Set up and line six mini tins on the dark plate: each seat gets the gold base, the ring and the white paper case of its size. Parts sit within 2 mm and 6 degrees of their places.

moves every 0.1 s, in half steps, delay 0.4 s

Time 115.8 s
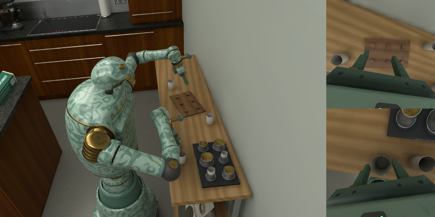C538 R507744494533593514540500408062e497706416 L529717603535594505515500401064e444684625

hold
R498500500500500500497
R500500500
R500500500500500500497
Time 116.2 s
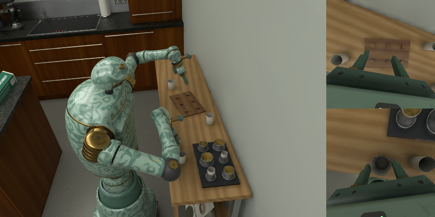C538 R507744494533593514539500408056e497706416 L529717603535594505515500401064e444684625

hold
hold
hold
R498490498 L496500504
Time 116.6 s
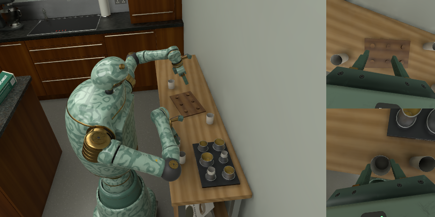C538 R507744494533593514539500408052e497706416 L529717603535594505515500401064e444684625

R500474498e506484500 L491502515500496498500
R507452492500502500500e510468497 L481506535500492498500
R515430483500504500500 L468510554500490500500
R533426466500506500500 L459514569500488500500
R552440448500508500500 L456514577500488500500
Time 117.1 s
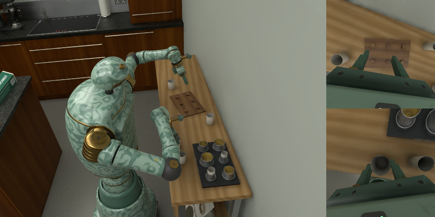C538 R507743494533593514540500408052e498706416 L529717604535593505515500401064e444684625

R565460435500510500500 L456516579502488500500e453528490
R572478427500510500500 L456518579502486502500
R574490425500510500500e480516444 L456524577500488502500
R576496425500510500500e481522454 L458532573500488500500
